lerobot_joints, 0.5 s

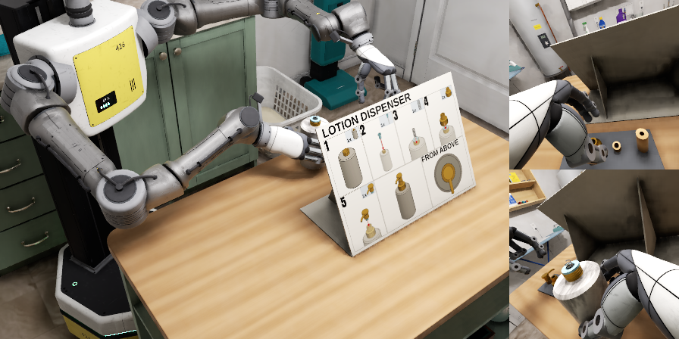R joints 67 28 -58 97 -152 52 -61, 651 177 70, 14 84 -53, 99 -16 0, 69, tips 12 9 134, 25 93 136, 7 95 136, -11 91 131. L joints 61 73 -50 100 75 -52 46, 744 338 139, 8 -32 -94, -99 4 -10, 48, tips 13 -19 134, 25 -83 135, 6 -83 135, -11 -43 71. Torso joints 627. Base. Camera 1150 -860 906, -43 65 -63, 84 54 -2
{"right_j1.pos": 67.3, "right_j2.pos": 27.5, "right_j3.pos": -58.0, "right_j4.pos": 97.5, "right_j5.pos": -152.1, "right_j6.pos": 51.9, "right_j7.pos": -60.9, "right_grip.pos": 67, "right_thumb_x.pos": 11.7, "right_thumb_y.pos": 8.5, "right_thumb_z.pos": 133.8, "right_index_x.pos": 25.2, "right_index_y.pos": 93.4, "right_index_z.pos": 135.6, "right_middle_x.pos": 6.9, "right_middle_y.pos": 94.5, "right_middle_z.pos": 135.7, "right_ring_x.pos": -10.8, "right_ring_y.pos": 91.0, "right_ring_z.pos": 131.1, "left_j1.pos": 60.9, "left_j2.pos": 73.2, "left_j3.pos": -50.0, "left_j4.pos": 100.0, "left_j5.pos": 75.3, "left_j6.pos": -52.5, "left_j7.pos": 46.3, "left_grip.pos": 46, "left_thumb_x.pos": 13.4, "left_thumb_y.pos": -18.8, "left_thumb_z.pos": 133.7, "left_index_x.pos": 25.2, "left_index_y.pos": -82.9, "left_index_z.pos": 135.3, "left_middle_x.pos": 6.5, "left_middle_y.pos": -83.1, "left_middle_z.pos": 135.2, "left_ring_x.pos": -10.6, "left_ring_y.pos": -43.3, "left_ring_z.pos": 71.3, "t1.pos": 626.7, "forward.pos": 0.0, "left.pos": 0.0, "turn_left.pos": 0.0}

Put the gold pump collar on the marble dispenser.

{"right_j1.pos": 67.3, "right_j2.pos": 27.5, "right_j3.pos": -58.0, "right_j4.pos": 97.5, "right_j5.pos": -152.1, "right_j6.pos": 51.9, "right_j7.pos": -60.9, "right_grip.pos": 53, "right_thumb_x.pos": 9.7, "right_thumb_y.pos": 29.6, "right_thumb_z.pos": 131.8, "right_index_x.pos": 24.4, "right_index_y.pos": 83.3, "right_index_z.pos": 135.5, "right_middle_x.pos": 6.4, "right_middle_y.pos": 88.7, "right_middle_z.pos": 135.5, "right_ring_x.pos": -10.7, "right_ring_y.pos": 88.4, "right_ring_z.pos": 131.0, "left_j1.pos": 65.2, "left_j2.pos": 65.7, "left_j3.pos": -54.6, "left_j4.pos": 84.8, "left_j5.pos": 80.7, "left_j6.pos": -56.1, "left_j7.pos": 15.5, "left_grip.pos": 47, "left_thumb_x.pos": 13.6, "left_thumb_y.pos": -17.9, "left_thumb_z.pos": 133.6, "left_index_x.pos": 25.3, "left_index_y.pos": -82.6, "left_index_z.pos": 135.3, "left_middle_x.pos": 6.5, "left_middle_y.pos": -83.7, "left_middle_z.pos": 135.1, "left_ring_x.pos": -10.6, "left_ring_y.pos": -42.7, "left_ring_z.pos": 71.4, "t1.pos": 626.7, "forward.pos": 0.0, "left.pos": 0.0, "turn_left.pos": 0.0}
